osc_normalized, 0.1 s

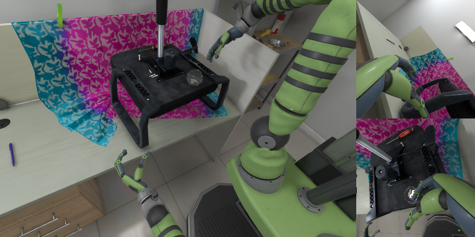R 17 -634 411, 75 35 -56, -14 -74 -66, 50, tips 15 9 146, 24 73 144, 6 73 144. L 463 -466 149, -49 -87 0, -87 49 0, 83, tips 15 8 144, 24 -90 144, 6 -90 144. Camera 537 -124 785, -39 -52 -76, -87 49 11

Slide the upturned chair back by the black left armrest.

[0.126, 0.046, -0.018, -0.010, -0.008, 0.050, -0.02, 0.000, 0.000, 0.000, 0.000, 0.000, 0.000, 0.000, 0.000, 0.000, -0.064, -0.068, -0.012, 0.000, 0.000, 0.018, -0.25, 0.000, 0.000, 0.000, 0.000, 0.007, 0.000, 0.000, 0.007, 0.000]
